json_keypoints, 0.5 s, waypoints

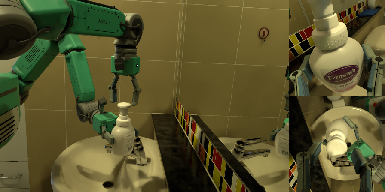R 506 -39 216, 0 1 -100, -92 40 1, 58. L 512 -44 101, 63 -77 -14, -78 -63 0, 85. Base. Camera 513 -740 384, 7 97 -21, 100 -7 5
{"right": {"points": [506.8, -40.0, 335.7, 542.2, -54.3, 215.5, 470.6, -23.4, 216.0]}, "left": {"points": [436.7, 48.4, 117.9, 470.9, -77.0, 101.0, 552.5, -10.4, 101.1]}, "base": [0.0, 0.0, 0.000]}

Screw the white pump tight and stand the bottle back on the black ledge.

{"right": {"points": [507.3, -39.7, 274.0, 542.6, -54.0, 153.7, 470.7, -23.6, 154.3]}, "left": {"points": [437.1, 48.5, 118.0, 482.5, -67.7, 101.1, 541.8, -19.4, 101.2]}, "base": [0.0, -0.1, 0.000]}
